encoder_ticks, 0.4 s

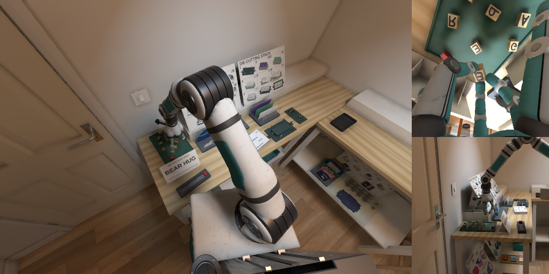R joints -30 44 96 0 40 114, 548 285 927, 0 0 -100, 11 -99 0, 21, tips 0 -19 146, 106 -34 136, 10 14 146, -11 16 147, -100 -33 139. Torso joints 768. Base. Camera 14 179 1703, 56 -8 -83, -13 -99 0
1705,2543,3144,2052,2502,3341,21,0,-19,146,106,-34,136,10,14,146,-11,16,147,-100,-33,139,768,0,0,2048

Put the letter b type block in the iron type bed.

1709,2433,3216,2052,2542,2977,6,0,-14,145,106,-34,136,9,13,145,-8,11,144,-100,-33,139,768,0,0,2048
